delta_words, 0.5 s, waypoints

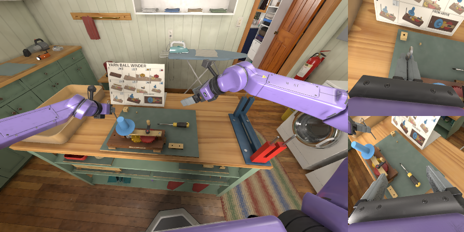R 74 316 428, -61 67 42, 57 0 82, 94. L -344 436 471, 4 72 70, 100 1 -7, 6. Base. Head -6 46. Camera 594, 0 72 70, 100 0 0

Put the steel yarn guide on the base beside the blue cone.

R right 0 tipaway 0 L right 5 down 22 near 90 tipaway 0 close 6 B500500500
